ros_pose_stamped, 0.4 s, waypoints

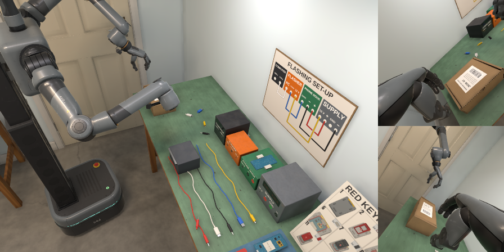R 520 -349 200, 17 38 -91, 36 83 42, 52, tips 16 13 124, 27 81 125, 6 81 125, -16 81 121. L 557 -7 200, 1 -1 -100, -94 33 -1, 40, tips 17 -19 123, 26 -75 124, 6 -75 124, -15 -75 121. Base. Camera 72 -1282 990, 39 62 -68, 84 -54 0
right_pose: {position: {x: 0.5202, y: -0.3491, z: 0.2000}, orientation: {x: 0.201, y: 0.956, z: 0.211, w: 0.046}}
right_gripper: {position: 0.0519}
right_thumb: {thumb_x: 0.0165, thumb_y: 0.0126, thumb_z: 0.1235}
right_index: {index_x: 0.0266, index_y: 0.0807, index_z: 0.1248}
right_middle: {middle_x: 0.0056, middle_y: 0.0813, middle_z: 0.1245}
right_ring: {ring_x: -0.0156, ring_y: 0.0811, ring_z: 0.1210}
left_pose: {position: {x: 0.5572, y: -0.0072, z: 0.2004}, orientation: {x: -0.580, y: 0.815, z: -0.005, w: 0.003}}
left_gripper: {position: 0.0399}
left_thumb: {thumb_x: 0.0169, thumb_y: -0.0187, thumb_z: 0.1234}
left_index: {index_x: 0.0261, index_y: -0.0751, index_z: 0.1245}
left_middle: {middle_x: 0.0056, middle_y: -0.0752, middle_z: 0.1244}
left_ring: {ring_x: -0.0151, ring_y: -0.0750, ring_z: 0.1205}
base: {forward: 0.0000, left: 0.0000, turn_left: 0.000}

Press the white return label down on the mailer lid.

right_pose: {position: {x: 0.5201, y: -0.3502, z: 0.1993}, orientation: {x: 0.201, y: 0.955, z: 0.211, w: 0.046}}
right_gripper: {position: 0.0523}
right_thumb: {thumb_x: 0.0165, thumb_y: 0.0133, thumb_z: 0.1235}
right_index: {index_x: 0.0261, index_y: 0.0801, index_z: 0.1248}
right_middle: {middle_x: 0.0056, middle_y: 0.0824, middle_z: 0.1246}
right_ring: {ring_x: -0.0156, ring_y: 0.0804, ring_z: 0.1210}
left_pose: {position: {x: 0.5570, y: -0.0084, z: 0.2000}, orientation: {x: -0.581, y: 0.814, z: -0.003, w: 0.003}}
left_gripper: {position: 0.0405}
left_thumb: {thumb_x: 0.0170, thumb_y: -0.0188, thumb_z: 0.1234}
left_index: {index_x: 0.0262, index_y: -0.0753, index_z: 0.1244}
left_middle: {middle_x: 0.0056, middle_y: -0.0756, middle_z: 0.1244}
left_ring: {ring_x: -0.0154, ring_y: -0.0748, ring_z: 0.1205}
base: {forward: 0.0001, left: 0.0000, turn_left: -0.001}
